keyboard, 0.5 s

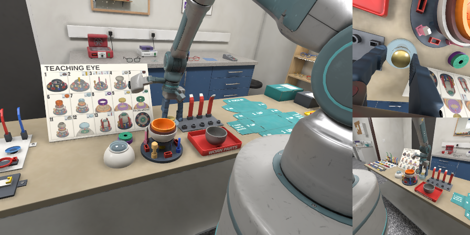R -15 415 781, -9 99 -5, -91 -10 -39, 56. Base. Camera 481, 4 46 89, 100 -8 0

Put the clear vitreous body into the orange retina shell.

> x15
